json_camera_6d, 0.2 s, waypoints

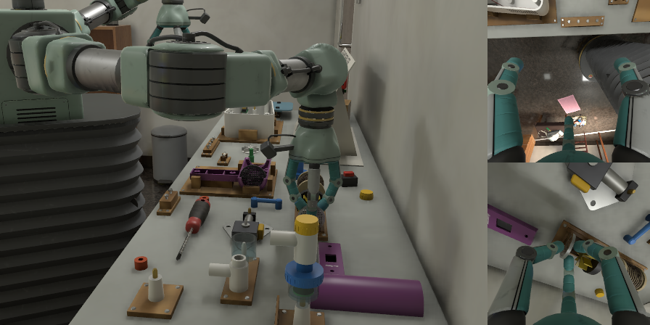R 121 78 879, 0 95 31, 12 -31 94, 19, tips 0 -17 146, 15 9 146, -15 9 146. L -194 -288 1384, -1 95 31, 37 29 -88, 142, tips 0 82 147, 71 -41 147, -71 -41 147. Base. Camera 396, 1 -95 -31
{"right": {"position": [0.121, 0.078, 0.879], "rotation": [-0.993, -0.039, 0.109, 0.116, -0.307, 0.945], "gripper": 0.019, "thumb": [0.000, -0.017, 0.146], "index": [0.015, 0.009, 0.146], "middle": [-0.015, 0.009, 0.146]}, "left": {"position": [-0.194, -0.288, 1.384], "rotation": [0.930, -0.103, 0.352, 0.366, 0.289, -0.885], "gripper": 0.142, "thumb": [0.000, 0.082, 0.147], "index": [0.071, -0.041, 0.147], "middle": [-0.071, -0.041, 0.147]}, "base": [0.000, 0.000, 0.000]}

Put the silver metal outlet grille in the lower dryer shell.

{"right": {"position": [0.122, 0.080, 0.880], "rotation": [-0.993, -0.039, 0.109, 0.116, -0.295, 0.948], "gripper": 0.019, "thumb": [0.000, -0.017, 0.146], "index": [0.014, 0.008, 0.146], "middle": [-0.015, 0.009, 0.146]}, "left": {"position": [-0.195, -0.288, 1.384], "rotation": [0.931, -0.104, 0.351, 0.366, 0.288, -0.885], "gripper": 0.142, "thumb": [0.000, 0.082, 0.147], "index": [0.071, -0.041, 0.147], "middle": [-0.071, -0.041, 0.147]}, "base": [0.000, 0.000, 0.000]}
